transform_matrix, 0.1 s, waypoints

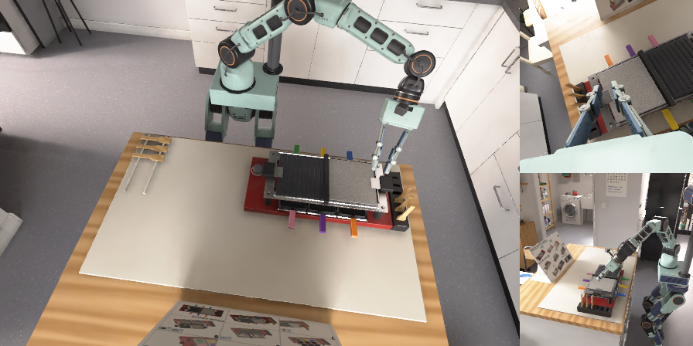R 474 505 200, 57 -11 -81, -17 -99 1, 24. Base. Camera 1040 194 892, -57 -4 -82, -13 99 4
matrix: 0.801 -0.168 0.574 0.474 -0.131 -0.986 -0.106 0.505 0.584 0.010 -0.812 0.200; gripper: 0.024
base: 0.000 0.000 0.000

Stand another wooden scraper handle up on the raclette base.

matrix: 0.847 -0.321 0.423 0.467 -0.281 -0.947 -0.156 0.413 0.451 0.013 -0.893 0.210
